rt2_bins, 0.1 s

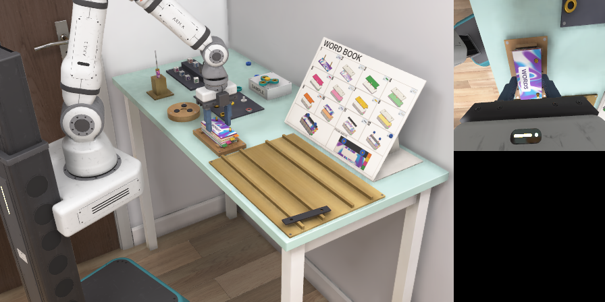R 363 -222 51, 0 0 -100, 96 -29 0, 53. Base. Camera -637 -1232 810, 61 60 -51, 68 -73 -4

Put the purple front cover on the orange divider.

0 128 128 128 128 128 128 113 128 128 128
